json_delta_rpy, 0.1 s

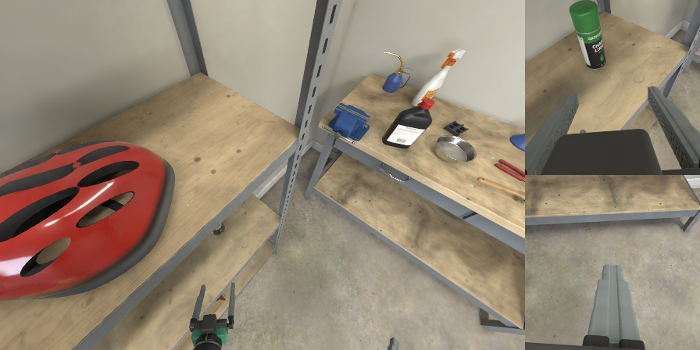R 174 -418 83, 48 -60 -64, -78 -63 0, 0. L 304 139 198, 83 7 -55, 9 -100 0, 80. Base. Camera 271 2 889, 55 1 -83, 2 -100 0

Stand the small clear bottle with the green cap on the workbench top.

{"left": {"position": {"x": -5.5, "y": 20.9, "z": -4.6}, "rotation": {"roll": 0.0, "pitch": 0.3, "yaw": 3.7}}, "base": {"forward": -0.2, "left": 0.2, "turn_left": 0.0}}
